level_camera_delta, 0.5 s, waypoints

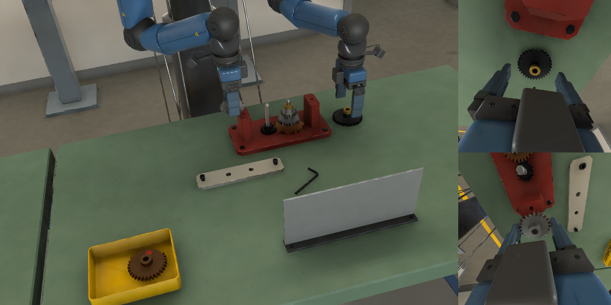R -59 678 1046, -1 100 -1, 17 -1 -98, 63. L 263 753 1118, 0 100 0, -22 0 98, 94. Base. Camera 807, -6 63 78, 100 10 0

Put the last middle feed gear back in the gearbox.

R593505521501509499490 L500500500 B500500500
